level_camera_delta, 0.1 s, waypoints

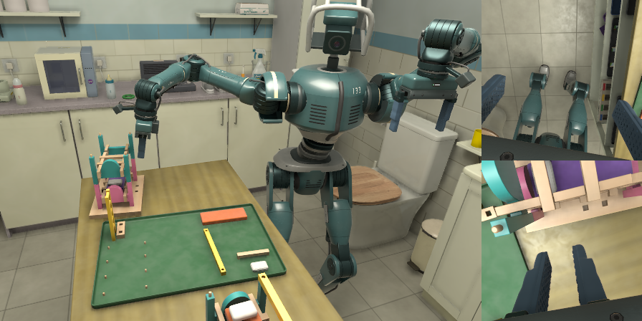R -308 495 1014, -17 98 -3, -19 -1 98, 23. L 438 285 778, 0 100 0, -99 0 -11, 110. Base. Camera 691, 2 45 89, 100 -4 0

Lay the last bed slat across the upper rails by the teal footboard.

R589526463499500503503 L500500500 B500500500
